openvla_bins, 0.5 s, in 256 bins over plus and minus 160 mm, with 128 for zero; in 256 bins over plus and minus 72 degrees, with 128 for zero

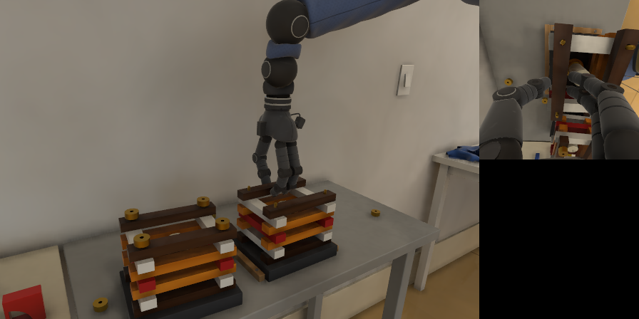R 80 57 804, -2 96 29, 53 26 -81, 30, tips 0 -27 176, 15 26 178, -15 26 178. Base. Camera 456, 2 -95 -31

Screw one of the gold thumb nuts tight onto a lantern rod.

144 102 127 128 120 125 53 128 127 128 128 127 128 128 128 128 128 128 128
